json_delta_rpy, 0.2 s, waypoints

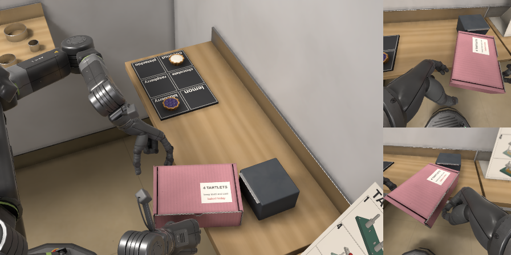R 432 -233 46, 3 56 -83, 98 -17 -7, 0, tips 14 37 124, 18 48 125, 6 44 68, -10 41 61, -21 40 55. L 438 -44 61, -16 -57 -81, -95 -13 28, 76, tips 15 -1 125, 23 -92 125, 6 -92 125, -10 -40 66, -22 -40 60. Base. Camera 252 -736 985, 27 62 -74, 92 -39 1

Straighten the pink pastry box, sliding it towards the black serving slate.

{"right": {"position": {"x": 3.6, "y": 7.1, "z": -3.2}, "rotation": {"roll": 0.0, "pitch": -0.1, "yaw": 0.0}, "thumb": {"thumb_x": 1.0, "thumb_y": 4.1, "thumb_z": -1.3}, "index": {"index_x": -0.1, "index_y": 0.6, "index_z": -0.3}, "middle": {"middle_x": 0.1, "middle_y": -0.1, "middle_z": -0.4}, "ring": {"ring_x": -0.1, "ring_y": 0.1, "ring_z": 0.0}, "little": {"little_x": -0.2, "little_y": -0.3, "little_z": 0.2}}, "left": {"position": {"x": -2.2, "y": -6.1, "z": -2.2}, "rotation": {"roll": 0.0, "pitch": -0.1, "yaw": 0.1}, "thumb": {"thumb_x": 0.1, "thumb_y": 0.0, "thumb_z": 0.0}, "index": {"index_x": 0.0, "index_y": -0.2, "index_z": 0.0}, "middle": {"middle_x": 0.0, "middle_y": -0.2, "middle_z": 0.0}, "ring": {"ring_x": 0.0, "ring_y": 0.7, "ring_z": -0.6}, "little": {"little_x": 0.1, "little_y": 0.0, "little_z": 0.1}}, "base": {"forward": 0.0, "left": -0.1, "turn_left": 0.0}}
